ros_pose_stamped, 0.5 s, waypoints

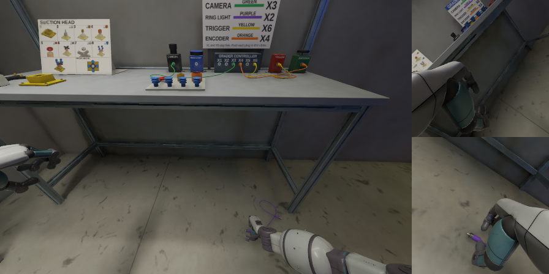R 723 -276 30, 1 3 -100, 100 -7 0, 16, tips 24 32 133, 26 84 135, 9 54 93. L 597 518 702, 40 3 -92, -83 43 -35, 16, tips 24 -32 134, 26 -84 135, 9 -54 93. Base. Camera 330 3 1045, 82 3 -57, 4 -100 0
right_pose: {position: {x: 0.7231, y: -0.2764, z: 0.0303}, orientation: {x: -0.733, y: -0.680, z: -0.013, w: 0.010}}
right_gripper: {position: 0.0164}
right_thumb: {thumb_x: 0.0241, thumb_y: 0.0322, thumb_z: 0.1329}
right_index: {index_x: 0.0255, index_y: 0.0839, index_z: 0.1354}
right_middle: {middle_x: 0.0085, middle_y: 0.0542, middle_z: 0.0929}
left_pose: {position: {x: 0.5969, y: 0.5184, z: 0.7020}, orientation: {x: -0.524, y: 0.827, z: -0.097, w: 0.179}}
left_gripper: {position: 0.0165}
left_thumb: {thumb_x: 0.0245, thumb_y: -0.0322, thumb_z: 0.1335}
left_index: {index_x: 0.0257, index_y: -0.0838, index_z: 0.1351}
left_middle: {middle_x: 0.0085, middle_y: -0.0543, middle_z: 0.0928}
base: {forward: 0.0000, left: 0.0000, turn_left: 0.000}

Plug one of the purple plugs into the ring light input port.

right_pose: {position: {x: 0.7283, y: -0.2771, z: 0.0186}, orientation: {x: -0.734, y: -0.679, z: -0.013, w: 0.010}}
right_thumb: {thumb_x: 0.0242, thumb_y: 0.0322, thumb_z: 0.1328}
right_index: {index_x: 0.0250, index_y: 0.0840, index_z: 0.1353}
right_middle: {middle_x: 0.0085, middle_y: 0.0540, middle_z: 0.0927}
left_gripper: {position: 0.0169}
left_index: {index_x: 0.0257, index_y: -0.0837, index_z: 0.1351}
left_middle: {middle_x: 0.0085, middle_y: -0.0547, middle_z: 0.0933}
